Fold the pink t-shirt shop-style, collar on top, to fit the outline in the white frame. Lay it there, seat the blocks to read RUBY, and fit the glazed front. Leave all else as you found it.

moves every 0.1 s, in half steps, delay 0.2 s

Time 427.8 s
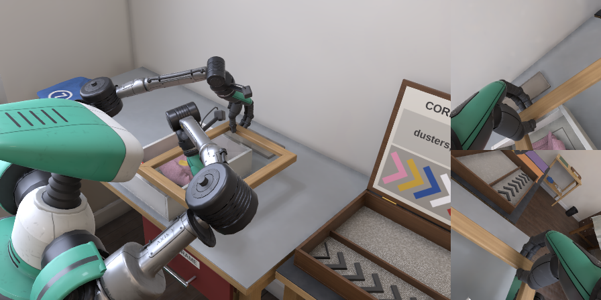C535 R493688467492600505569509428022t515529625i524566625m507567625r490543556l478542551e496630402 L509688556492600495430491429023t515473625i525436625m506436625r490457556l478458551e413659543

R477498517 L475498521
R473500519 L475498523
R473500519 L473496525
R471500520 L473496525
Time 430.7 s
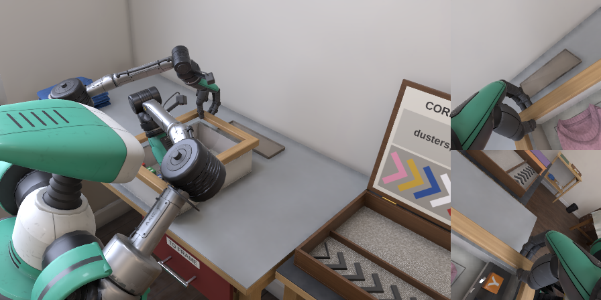C535 R469690489492600506569510428022t515529625i525566625m507567625r490543556l478542551e483635426 L485689577492600495430491429023t515473625i524436625m508436625r490457556l478458551e391664549

R500508502 L500506504
R500508502 L500506504t503467487
R500506502 L500506504
R498504500 L498504504
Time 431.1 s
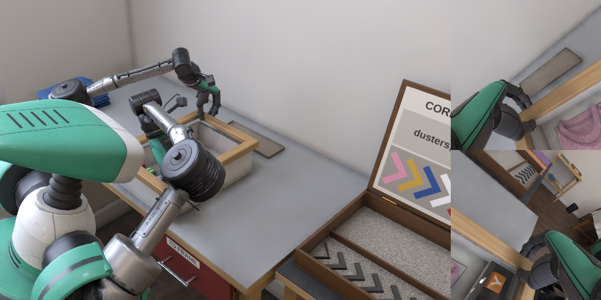C535 R469692489492600506569510428022t515529625i525567625m507567625r490543556l478542551e483636427 L485691578492600495430491429023t515473625i524436625m508436625r490457556l478458551e391665550

R498502500 L498502502
hold
R500500498
hold
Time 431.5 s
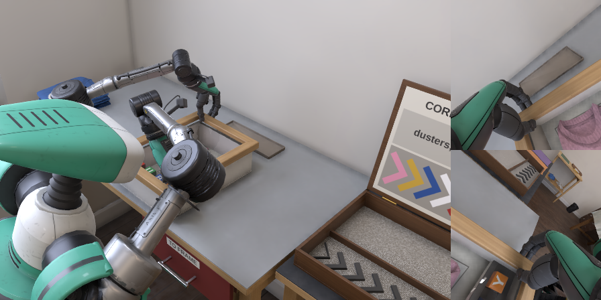C535 R469693490492600506569510428022t515529625i525567625m507567625r490543556l478542551e483636428 L485692578492600495430491429023t515473625i524436625m508436625r490457556l478458551e391665550

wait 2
L500498500
R500500498500500500500 L500500500
R500502498 L502500500500500500500
R500502498 L502502500
R500502498 L500502500
R500502498 L500502500
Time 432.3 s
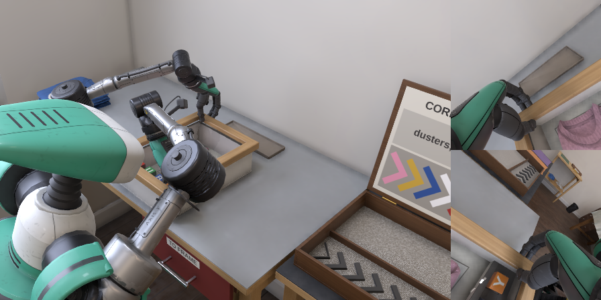C535 R470693490492600505569509428022t515529625i525567625m507567625r490543556l478542551e483637428 L485693579492600495430491429023t515473625i524436625m508436625r490457556l478458551e391665550

R498504498 L500502500
L500502500
R498504498 L498502500
L498500500
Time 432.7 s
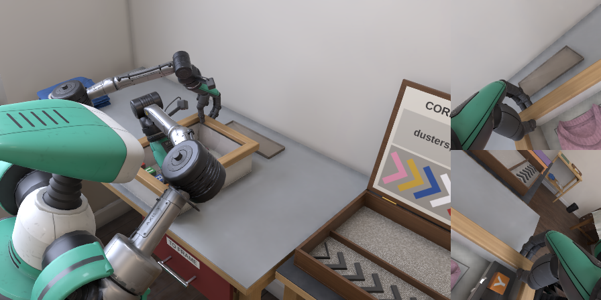C535 R470694490492600505569509428022t515529625i525567625m507567625r490543556l478542551e484637428 L486694579492600495430491429023t515473625i524436625m508436625r490457556l478458551e391666550

R498504498 L500502500
L500502500
R498504496 L500502500
R498504496 L500502500
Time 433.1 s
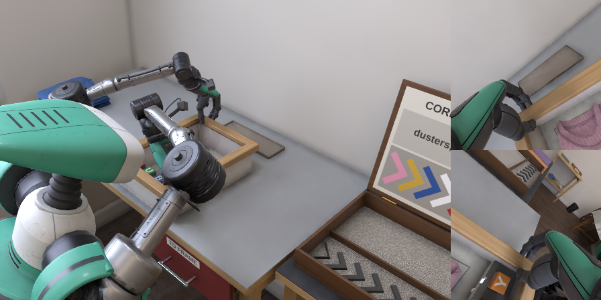C535 R470695490492600505569509428022t515529625i525567625m507567625r490543556l478542551e484637428 L485695579492600495430491429023t515473625i524436625m508436625r490457556l478458551e391666550

R500504496
R500504498 L498502500
L498502500
R498502498 L498502500
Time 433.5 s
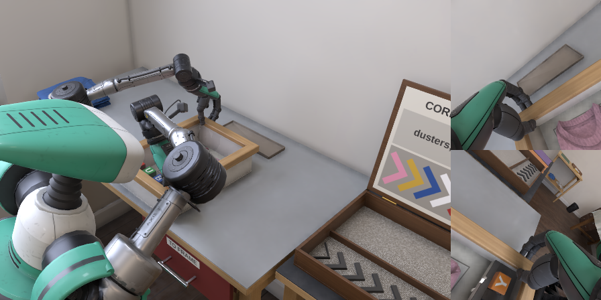C535 R470696490492600505569509428022t515529625i525566625m507567625r490543556l478542551e484638428 L486696579492600495430491429023t515473625i524436625m508436625r490457556l478458551e391666550

R498498498 L500496498t504467487m498513494
hold
L500494500
hold
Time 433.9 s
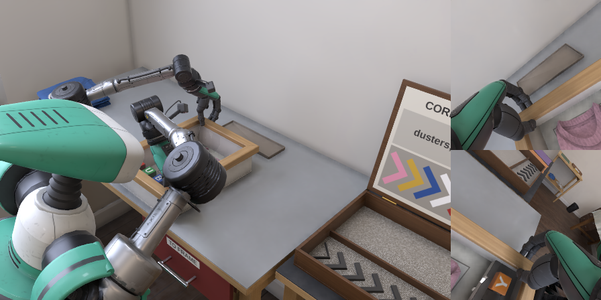C535 R470697490492600505569509428022t515529625i525567625m507567625r490543556l478542551e484638429 L485696579492600495430491429023t515473625i524436625m507436625r490457556l478458551e391666550

Rt501532486
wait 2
R498500496 L498500500
R498502496 L498504500
R498504498 L498506500
L498508500
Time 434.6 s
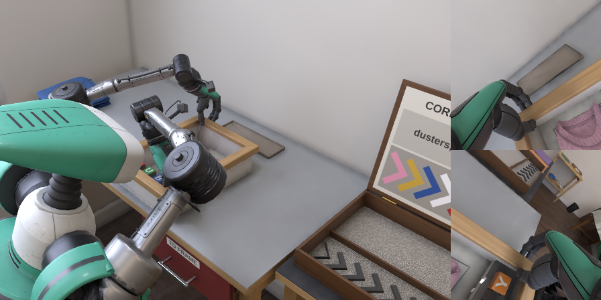C535 R470697490492600505569509428022t515529624i525567625m507567625r490543556l478542551e484638428 L485696579492600495430491429023t515473625i524436625m507436625r490457556l478458551e390667550

hold
L500508500
R498504498
R498506498
hold
R498504498 L498506500
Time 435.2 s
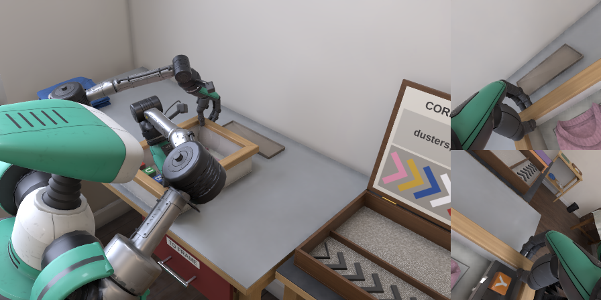C535 R470697490492600506569509428022t515529624i525566625m507567625r490543556l478542551e484638429 L485696579493600495430492429023t515473625i524436625m507436625r490457556l478458551e391667550

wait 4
R498508498 L500512500
R498512498 L498514500
L498516500
R498514500 L498518500
L498520500
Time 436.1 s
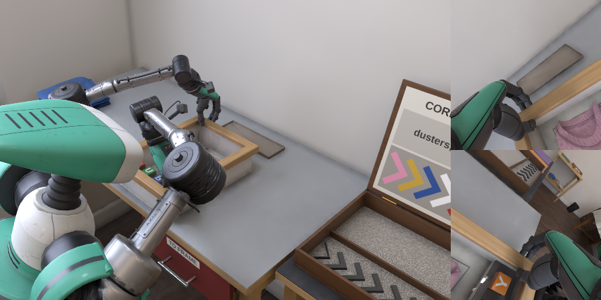C535 R470697490493600506569510428022t515529624i525566625m507567625r490543556l478542551e484638428 L485696578493600495430492429022t515473624i524436625m507435625r490457556l478458551e390667550

L498522500
R498516500
hold
Rt503532487i497486496
R498514500
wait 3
L500520500
R498512500 L500518500
R498510500 L500516500
R498508500 L498514500
R498506500 L498512500
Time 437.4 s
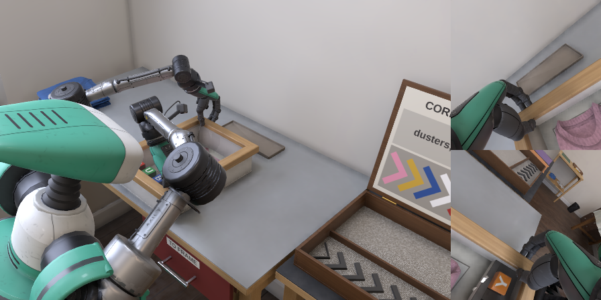C535 R470697490492600506569510428022t515529624i524566625m507566625r490543556l478542551e484638428 L485696578493600495430492429023t515473624i524436625m507435625r490457556l478458551e391667550

R498504500 L498510500
R498502500 L498508500
R498500500 L498506500
hold
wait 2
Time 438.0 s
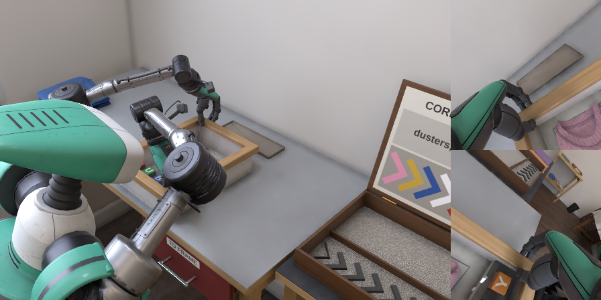C535 R470697490492600505569509428022t515529624i524567625m507567625r490543556l478542551e484638429 L485696578493600495430492429022t515473624i524436625m507435625r490457556l478458551e390667550

hold
L500506500
hold
hold
L498504500
R498500500 L498502500
R498498500 L500500500
L500498500
hold
R500498498
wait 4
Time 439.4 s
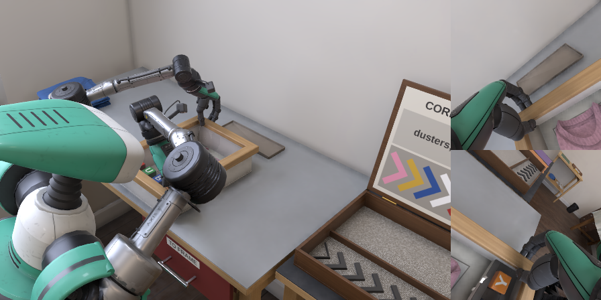C535 R469697490492600505569509428022t515529624i524567625m507567625r490543556l478542551e484638429 L485696578493600495430492429023t515473624i524436625m507435625r490457556l478458551e390667550

R500500498 L498502500
R500502498
L498504500
R500502500 L500506500
R500504500 L500508500
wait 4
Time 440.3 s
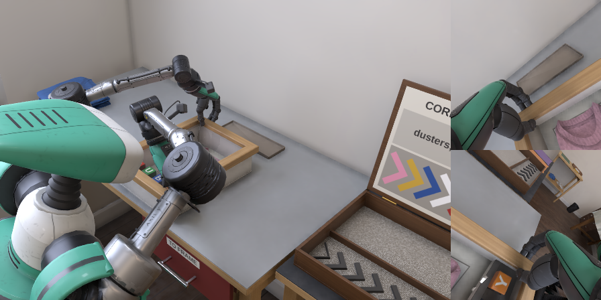C535 R469697490492600505569509428022t515529624i524566625m507566625r490543556l478542551e484638429 L485696578493600495430492429023t515473624i524436625m507435625r490457556l478458551e390667550

hold
hold
Rt502531487m499486494
hold
hold
R500498500
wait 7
R500502500500500500500t501523492i499490497m499490496 Lt502477493i498512496m499509497
R500504500t500507498i500497499m500497499 Lt501493498i499504499m500503499
Rt500499500i500501500m500501500 L500506500t500501500i500499500m500499500
Rt500499500i500501500m500501500 Lt500501500i500499500m500499500
Rt500499500i500502500m500502500 Lt500501500i500498500m500498500
Rt500498500i500503500m500502500 Lt500502500i500498500m500498500
Rt500492500i500506500m500506500r500499502l500499501 L498504498500500500500t500506500i500494500m500494500r500501502l500501501
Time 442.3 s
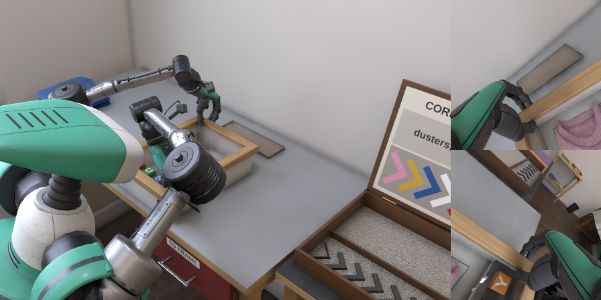C535 R469697490492600506569509428027t516527624i524568625m507568625r490543556l478542551e484638429 L485696578492600495430491429027t515475624i524434626m507433625r490457556l478458551e391667550

R500502500t500486499i500510500m500510500r500498504l500498504 Lt500512500i500490500m500489500r500502504l500502504
Rt499485499i500507500m500507500r500497505l501497504 L500504500t500513500i500491500m500491500r500501503l501503504
Rt499490500i500503501r500499506l501499505 Lt500511500r500501506l501501505
Rt500500501m499500500 Lt500507500
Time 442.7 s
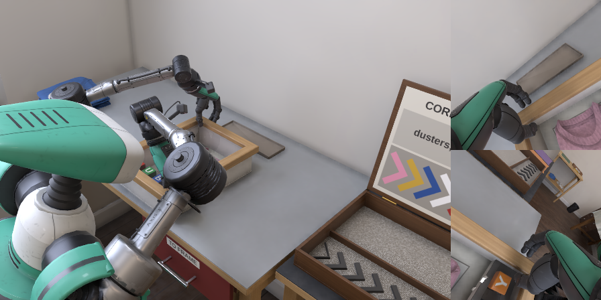C535 R469697490492600505569509428048t515515624i524578625m507578625r490541560l478540554e484638429 L485697579492600495430491429045t515484624i524424626m507423625r490459559l478460554e390667550

Ri500499500r500501503l500500503 Lr500501504l501500503
Rt500504500r500500502 Lt500501500r500500502l500500502
Rr500500502l500500502 Lt500499500r500500502l500500502
Lt500498500
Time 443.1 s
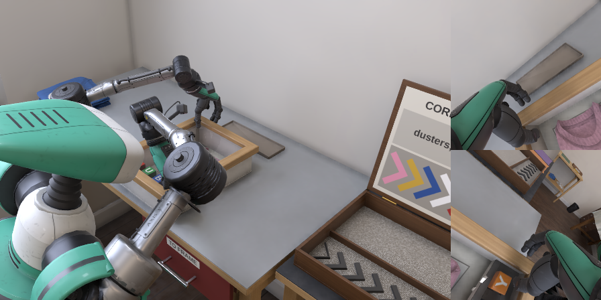C535 R469697490492600505569509428047t515515624i524577625m506578625r490541565l478539558e484638429 L485697579492600495430491429053t515489624i524422626m507422625r490460565l478461559e390667550

Rl501500501 Lt500497500
Rr500499501 Lt500496500
Lt500495500
Lt500495500
R500500502 Lt500495500
Lt500495500
Lt500495500
L500502500
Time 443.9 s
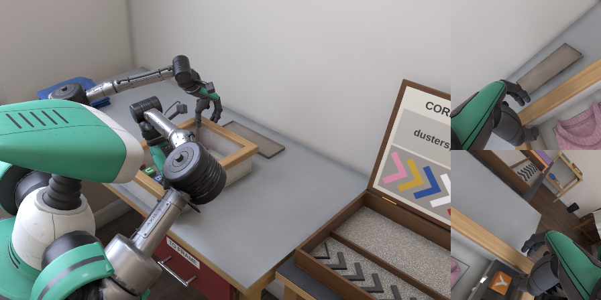C535 R469697490492600505569509428047t515516624i524577625m506578625r490540567l479539560e484638429 L485697578492600495430491429049t515485624i524422626m507422625r490460566l478461559e390667550

hold
Lt500496500
R500492500 L500496500
R500476500498498498500 L500486500
R500460500498496494500 L500474500500500498500t500498500
R500452498498496494500e480474495 L500464500t500502500
R500454496498494494500e474466493 L500462500
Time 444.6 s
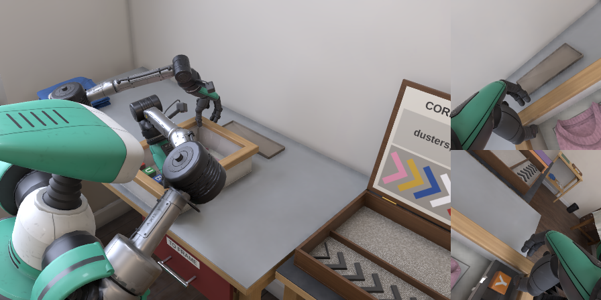C535 R470694490493600505570508429047t515516624i524577625m506578625r490540567l479539560e483637429 L485695578492600495430491429045t515481625i524422626m507422625r490460566l478461559e391666550

R500458496496492494500e472466491 L500462498498500498500
R502464496498488494500e477470489 L500462498
R506468496498484494500 L498462500500500498500t500501500
R514472491498478496500 L492462502502500498500
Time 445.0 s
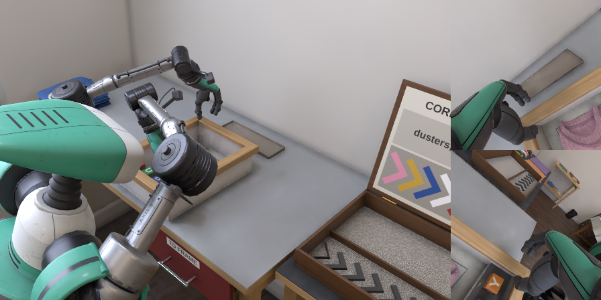C535 R470685490497600502573504432047t515516624i524577625m506578625r490540567l479539560e478630427 L485688578494600494430491429046t515483624i524422626m507422625r490460566l478461559e392664549

R519474487498476496500 L484460503504500496500
R525474483498474496500 L474460503504500496500
R529476480498474496500 L464460504504500496500
R535478478498474496500 L456462504504500496500
